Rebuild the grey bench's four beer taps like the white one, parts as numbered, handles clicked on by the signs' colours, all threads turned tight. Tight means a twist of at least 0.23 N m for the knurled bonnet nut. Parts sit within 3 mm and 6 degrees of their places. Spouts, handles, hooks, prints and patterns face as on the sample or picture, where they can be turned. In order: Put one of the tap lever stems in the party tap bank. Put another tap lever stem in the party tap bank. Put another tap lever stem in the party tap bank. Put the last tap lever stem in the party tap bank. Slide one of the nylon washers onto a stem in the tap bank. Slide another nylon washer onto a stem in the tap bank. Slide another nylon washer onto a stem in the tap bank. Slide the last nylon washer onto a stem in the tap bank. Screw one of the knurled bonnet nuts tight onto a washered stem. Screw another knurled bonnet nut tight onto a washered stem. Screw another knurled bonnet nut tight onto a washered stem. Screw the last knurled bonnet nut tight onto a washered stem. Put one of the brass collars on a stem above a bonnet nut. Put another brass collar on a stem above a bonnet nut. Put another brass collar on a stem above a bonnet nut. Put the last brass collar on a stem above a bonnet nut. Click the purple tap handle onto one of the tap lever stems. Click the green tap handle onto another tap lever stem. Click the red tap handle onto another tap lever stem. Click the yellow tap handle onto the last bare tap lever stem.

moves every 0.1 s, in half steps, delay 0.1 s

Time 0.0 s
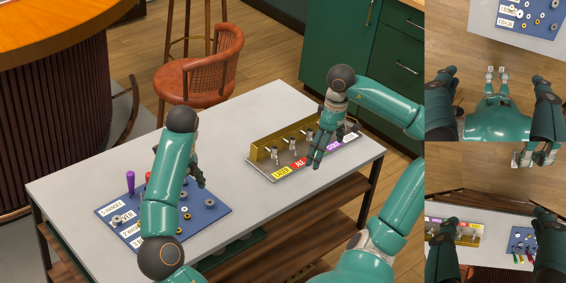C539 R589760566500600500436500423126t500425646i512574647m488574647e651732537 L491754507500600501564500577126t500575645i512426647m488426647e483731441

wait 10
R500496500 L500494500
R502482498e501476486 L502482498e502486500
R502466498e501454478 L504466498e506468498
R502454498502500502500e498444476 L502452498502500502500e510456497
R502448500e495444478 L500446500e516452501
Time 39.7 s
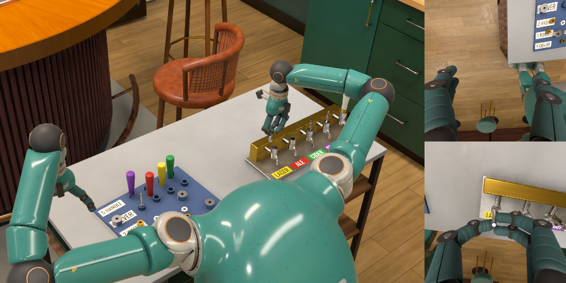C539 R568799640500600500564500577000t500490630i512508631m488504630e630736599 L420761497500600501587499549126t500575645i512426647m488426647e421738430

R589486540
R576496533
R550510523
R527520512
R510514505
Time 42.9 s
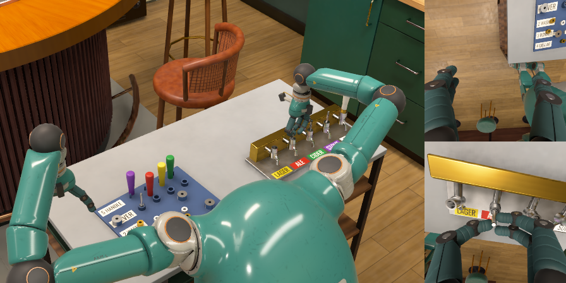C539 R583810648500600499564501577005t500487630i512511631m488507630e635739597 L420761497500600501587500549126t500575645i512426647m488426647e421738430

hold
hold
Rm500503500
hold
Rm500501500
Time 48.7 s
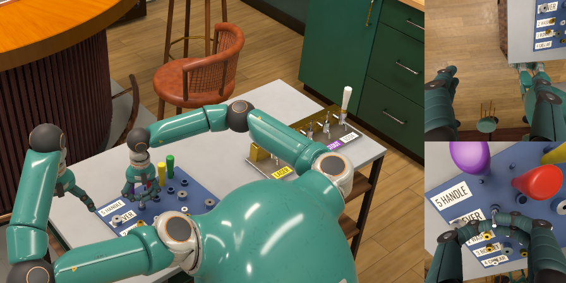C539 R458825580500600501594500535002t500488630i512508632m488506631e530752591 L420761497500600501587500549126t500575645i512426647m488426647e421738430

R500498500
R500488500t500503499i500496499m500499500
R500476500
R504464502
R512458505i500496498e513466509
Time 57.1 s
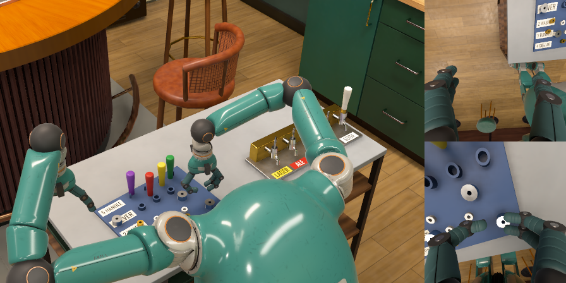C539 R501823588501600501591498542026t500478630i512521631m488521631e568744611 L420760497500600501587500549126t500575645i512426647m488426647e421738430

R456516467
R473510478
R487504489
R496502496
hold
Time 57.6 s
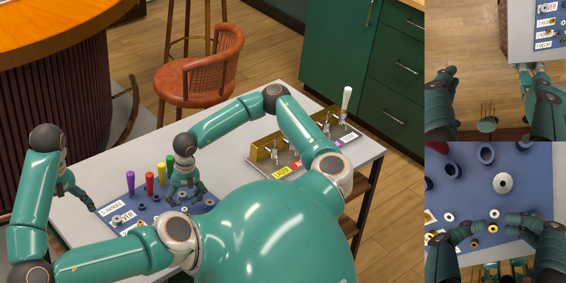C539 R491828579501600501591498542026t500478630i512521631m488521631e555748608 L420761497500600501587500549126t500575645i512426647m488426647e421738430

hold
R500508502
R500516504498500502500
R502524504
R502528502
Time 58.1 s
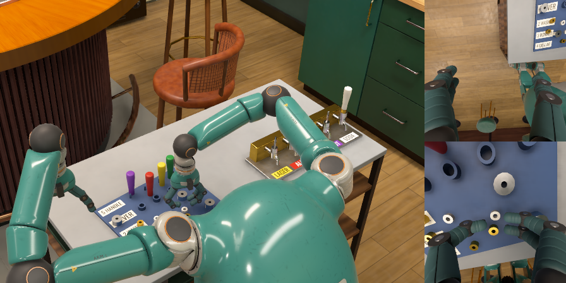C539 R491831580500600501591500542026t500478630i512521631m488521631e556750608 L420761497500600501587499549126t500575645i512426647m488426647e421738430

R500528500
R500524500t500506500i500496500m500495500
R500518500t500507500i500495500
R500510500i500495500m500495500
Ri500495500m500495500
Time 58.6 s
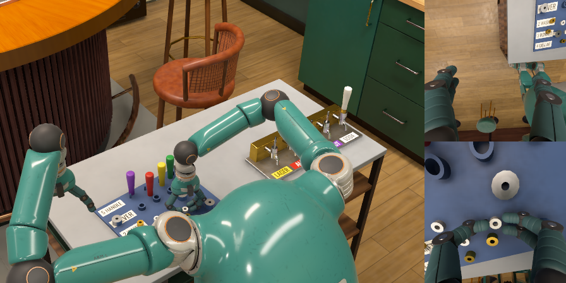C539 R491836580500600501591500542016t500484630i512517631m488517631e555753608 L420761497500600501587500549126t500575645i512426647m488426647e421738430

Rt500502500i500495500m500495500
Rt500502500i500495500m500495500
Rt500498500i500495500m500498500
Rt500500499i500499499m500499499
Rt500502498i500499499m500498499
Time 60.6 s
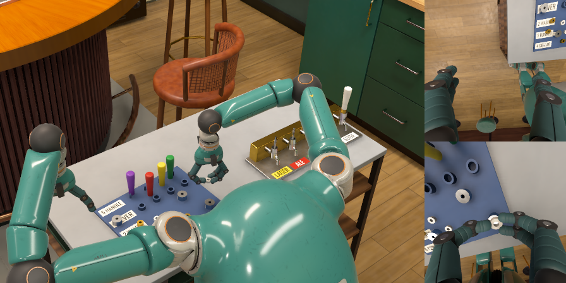C539 R513815597501600501593499538010t500486629i512513630m488513630e583740613 L420761497500600501587499549126t500575645i512426647m488426647e421738430

R582474565502510498500e592482494
R582474565502510498500e589482488
R580474565500510496500e583484487
R582474565500510496500e579490481
R582472565502510498500e573492477
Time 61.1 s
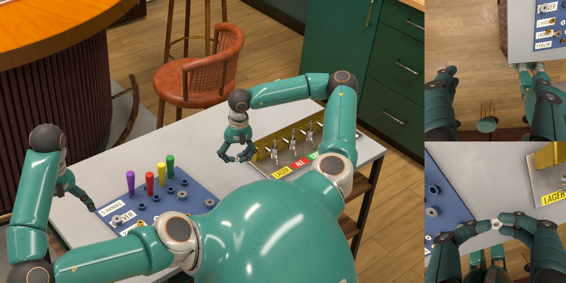C539 R536808614503600501596497529010t500486629i512513630m488513630e607736609 L420761497500600501587499549126t500575645i512426647m488426647e421738430

R582474565502510498500e567494476
R582474565500510498500e560494474
R580474565500508498500e553494475
R582474565502510496500
R580474563502510496500
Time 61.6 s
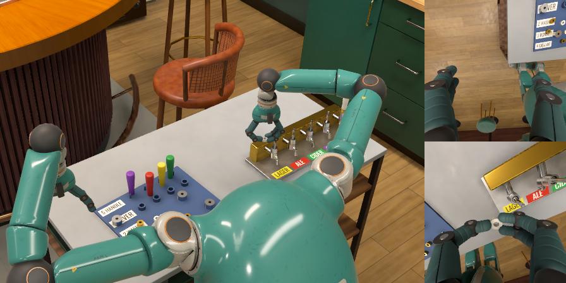C539 R556802630504600501598496521010t500486629i512513630m488513630e622735603 L420761497500600501587499549126t500575645i512426647m488426647e421738430

R580474565500510498500
R582474565500510498500
R582474565502508498500
R580472565502508498500
R580472563500510498500t500502500i500497498m500497498
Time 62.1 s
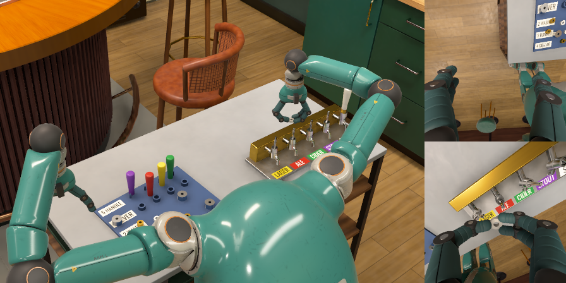C539 R579794647506600500599494512010t500486629i512513630m488513630e631735598 L420761497500600501587499549126t500575645i512426647m488426647e421738430

R582474565500510496500e500494498
R582478565502510496500
R580482565502508498500
R580498565502506498500
R578514563502506498500
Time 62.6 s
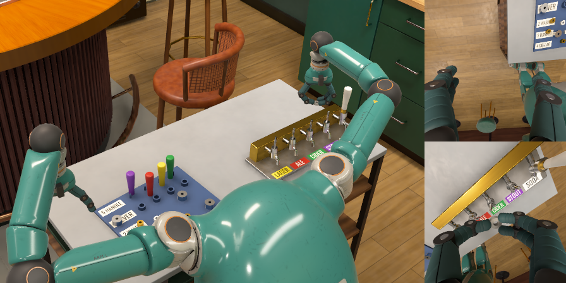C539 R604788667507600499600493503010t500485630i512512630m488512630e630736599 L420761497500600501587499549126t500575645i512426647m488426647e421738430

R561536548
R540552534
R521550519
R508536507
R500518500
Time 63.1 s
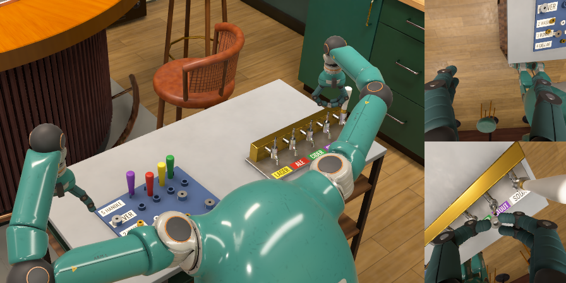C539 R615799674508600499600492501010t500485630i512512630m488512630e627740602 L420761497500600501587500549126t500575645i512426647m488426647e421738430

R500506498
R500500500
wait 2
R500502500500500496500
R500506500499500492500
R500510500499500492500
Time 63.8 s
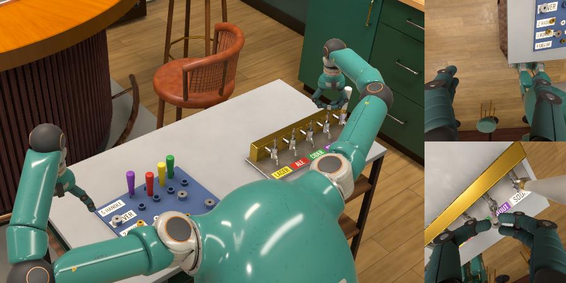C539 R615800674510600500600490501010t500485630i512512630m488512630e627741602 L420761497500600501587500549126t500575645i512426647m488426647e421738430

R500512500
R502510500
R500510500
R500508500
R500508500
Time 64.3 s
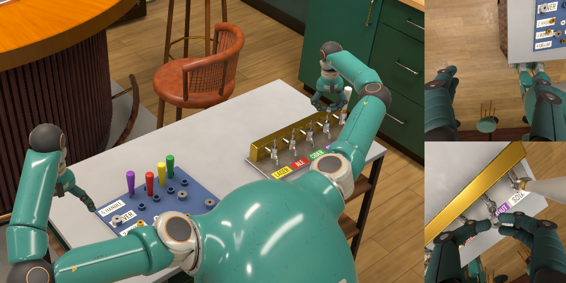C539 R615803674513599500599487501010t500485630i512512630m488512630e626741603 L420761497500600501587500549126t500575645i512426647m488426647e421738430

R500510500
R500512500
R500518500
R500524500t500503498i500498499m500498499
R500528500
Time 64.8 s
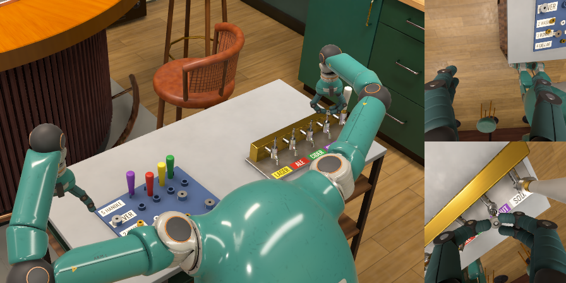C539 R615806674513599500599487501010t500485630i512512630m488512630e626743603 L420761497500600501587500549126t500575645i512426647m488426647e421738430

R500530500
R500528500e500502504
R500524500
R500516500
R500512500t500502499m500498500
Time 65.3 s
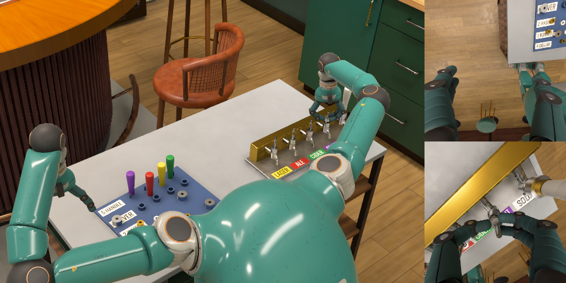C539 R615814674513599499599487501010t500485629i512512630m488512630e626745603 L420761497500600501587499549126t500575645i512426647m488426647e421738430

Rt500501500i500499500m500499500
Rt500499500i500501500m500501500
Rt500497500i500503500m500502500
Rt500496500i500504500m500504500
hold
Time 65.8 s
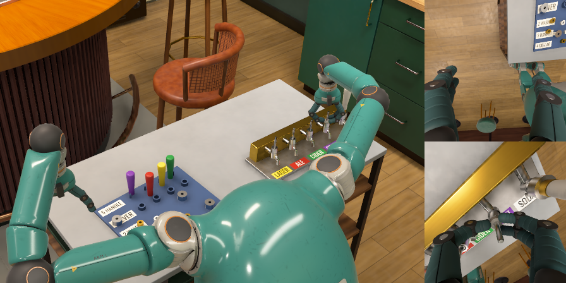C539 R615815674513599500599487501013t500484629i512514630m488514630e626745604 L420761497500600501587500549126t500575645i512426647m488426647e421738430

Ri500503500m500503500
hold
hold
Rm500501500
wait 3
R500482500
R500458500t500497500i500504500m500504500
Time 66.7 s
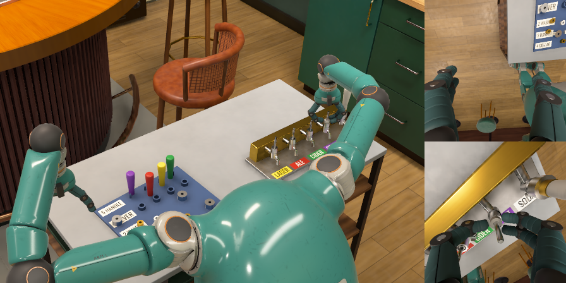C539 R615815674513599499599487501020t500481630i512517630m488518630e626744603 L420761497500600501587500549126t500575645i512426647m488426647e421738430

R498430498
R494412494m500503500
R479414479
R459428460
R440456442
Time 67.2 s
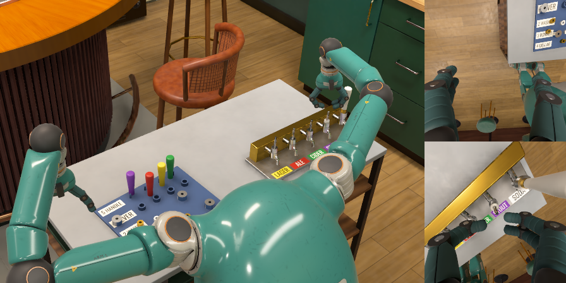C539 R611795671513599500599487501026t500478629i512521630m488521631e629737600 L420761497500600501587500549126t500575645i512426647m488426647e421738430

R427482428500502500500
R423504425
R421516425498500502500e511490487
R421520427498500504500
R421520425
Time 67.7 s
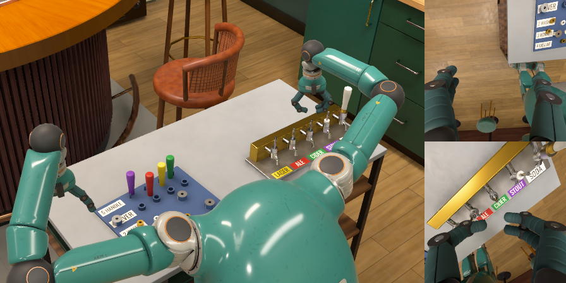C539 R593793654513599500599487501026t500478629i512521630m488521631e633735596 L420761497500600500587500549126t500575645i512426647m488426647e421738430

R423522425498500504500
R423524427
R423524427498500504500
R421522427
R423522425e465494520
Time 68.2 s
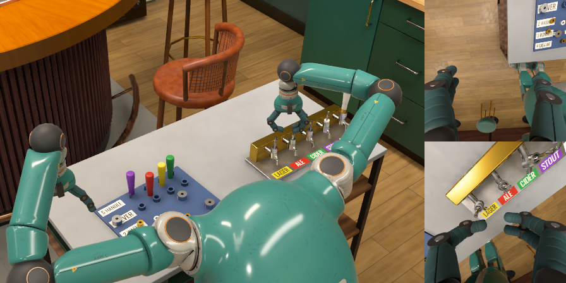C539 R572799634510599500599490501026t500478629i512521630m488521631e631735598 L420761497500600501587500549126t500575645i512426647m488426647e421738430

R423522427500500504500
R423522427
R423522425498502502500
R423522427498502504500
R423522427e432500526
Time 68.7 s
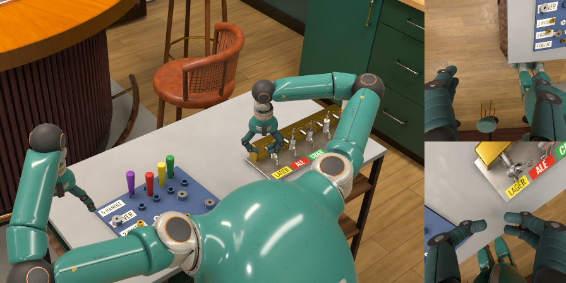C539 R550805614508600501600492500026t500478629i512521630m488521631e618735605 L420761497500600501587500549126t500575645i512426647m488426647e421738430

R423522427e419500525
R421522425500500504500e413500522
R423524425e411506518
R423520427498500504500e402508510
R423522427e402510506
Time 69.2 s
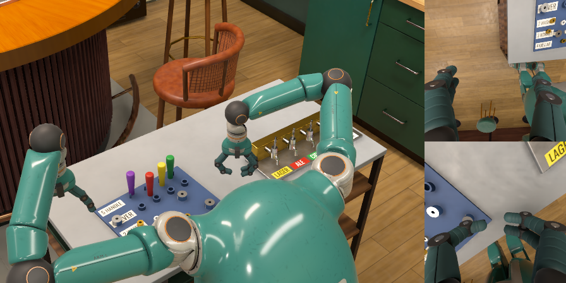C539 R526812592505600501600495500026t500478629i512521630m488521631e590736612 L420761497500600500587500549126t500575645i512426647m488426647e421738430

R423520427500500504500e396510497
R423520427e393512489
R423522425e395514483
R423522427498500504500e398516474
R423522427
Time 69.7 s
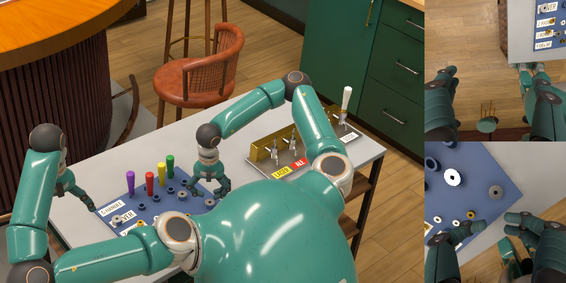C539 R504817572503600501600497500026t500478629i512521630m488521631e561739608 L420761497500600501587500549126t500575645i512426647m488426647e421738430

R423522427500500504500
R423522427
R423522427
R423522427
R430518432500500504500
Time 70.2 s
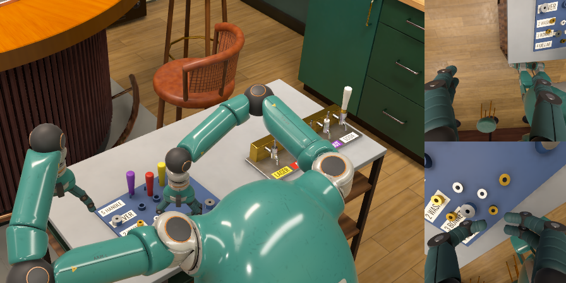C539 R485823554502600501600498500026t500478629i512521630m488521631e540744598 L420761497500600500587500549126t500575645i512426647m488426647e421738430

R442516444
R457512459
R472508474
R485504487
hold
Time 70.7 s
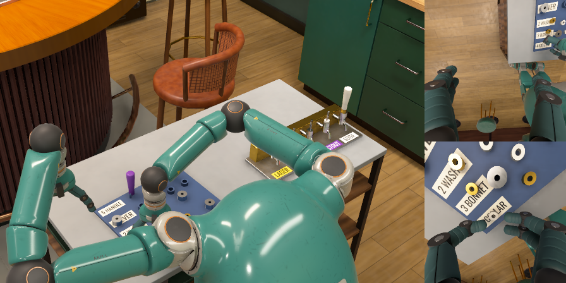C539 R470827540500600502600500500026t500478629i512521630m488521631e525749585 L420761497500600501587500549126t500575645i512426647m488426647e421738430

hold
hold
R502508500498500500500
R504518500
R504526500
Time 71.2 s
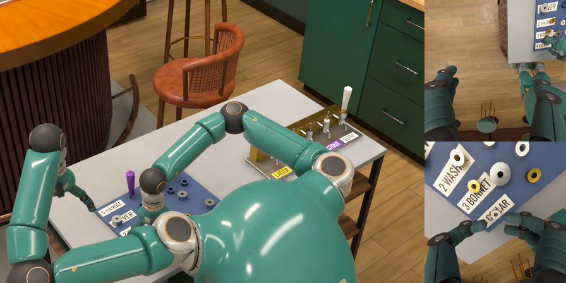C539 R470828540500600501600500500026t500478629i512521630m488521631e525750586 L420761497500600501587499549126t500575645i512426647m488426647e421738430

R502530500
R500528500
R500526500t500506500i500496500m500496500
R500518500m500495500
R500510500t500506500i500495500m500495500
